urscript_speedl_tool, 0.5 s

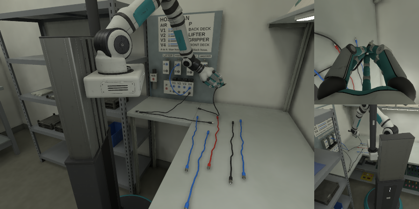R 388 293 1051, 80 60 -9, 7 -23 -97, 11, tips 0 -13 146, 12 -4 146, 8 11 147, -8 11 147, -12 -5 147. Base. Camera 530, -1 37 93, 100 2 0

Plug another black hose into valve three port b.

speedl(in_tool([-0.165, -0.073, -0.157, 0.13, -0.03, -0.65]), a=5)
rq_move(243)
set_thumb([0.000, 0.000, 0.000])
set_index([0.000, 0.000, 0.002])
set_middle([0.000, 0.000, 0.000])
set_ring([0.002, -0.003, -0.001])
set_little([0.000, 0.000, 0.000])
set_base([0.000, 0.000, 0.000])
